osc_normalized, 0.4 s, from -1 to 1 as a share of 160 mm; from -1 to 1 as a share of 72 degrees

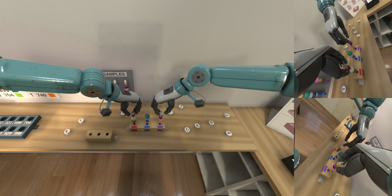R 455 -68 142, 0 0 -100, 14 99 0, 18, tips 15 30 124, 23 63 126, 7 63 126. L 453 67 141, 0 1 -100, -53 85 1, 17, tips 15 -31 124, 23 -63 125, 6 -63 125. Base. Head 0 45. Camera 135 -1 548, 71 0 -71, 0 -100 0

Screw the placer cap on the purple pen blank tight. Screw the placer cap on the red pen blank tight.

[0.007, 0.004, 0.001, 0.000, 0.003, 0.506, 0.62, 0.000, 0.000, 0.000, 0.000, 0.000, 0.000, 0.000, 0.000, 0.000, -0.002, -0.011, 0.000, -0.001, -0.003, 0.506, 0.64, 0.000, 0.000, 0.000, 0.000, 0.000, 0.000, 0.000, 0.000, 0.000, 0.000, 0.000, 0.000, 0.000, 0.000]
